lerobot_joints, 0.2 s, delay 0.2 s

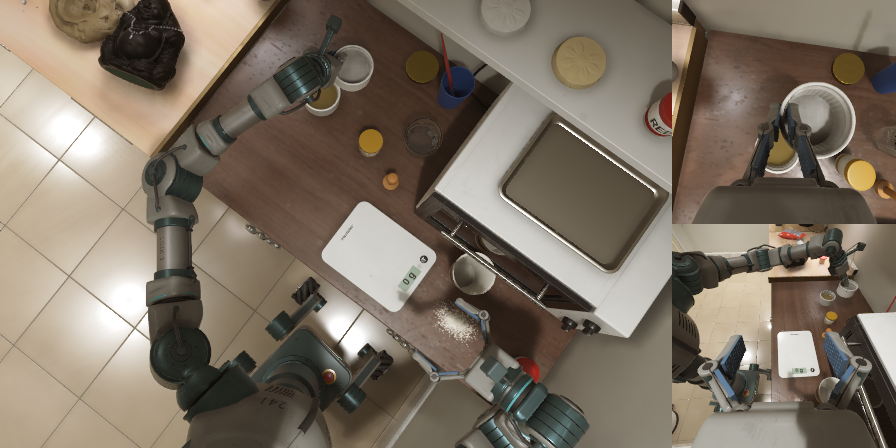R joints 67 13 -10 115 -79 101 -7, 387 -34 1246, -7 90 -42, 99 9 4, 96. L joints 68 55 -45 82 -129 77 30, 670 469 1013, 62 15 -77, 23 -97 0, 9. Torso joints 327. Camera 324 126 2128, 8 8 -99, 70 -71 0
{"right_j1.pos": 67.4, "right_j2.pos": 13.3, "right_j3.pos": -9.6, "right_j4.pos": 114.6, "right_j5.pos": -79.4, "right_j6.pos": 101.0, "right_j7.pos": -7.4, "right_grip.pos": 100, "left_j1.pos": 68.3, "left_j2.pos": 54.7, "left_j3.pos": -45.0, "left_j4.pos": 81.8, "left_j5.pos": -128.5, "left_j6.pos": 76.5, "left_j7.pos": 30.1, "left_grip.pos": 9, "t1.pos": 327.0}

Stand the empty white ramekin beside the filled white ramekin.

{"right_j1.pos": 67.4, "right_j2.pos": 13.3, "right_j3.pos": -9.5, "right_j4.pos": 114.7, "right_j5.pos": -79.3, "right_j6.pos": 101.0, "right_j7.pos": -7.4, "right_grip.pos": 100, "left_j1.pos": 65.1, "left_j2.pos": 51.2, "left_j3.pos": -46.3, "left_j4.pos": 69.3, "left_j5.pos": -132.4, "left_j6.pos": 66.6, "left_j7.pos": 28.6, "left_grip.pos": 0, "t1.pos": 327.0}
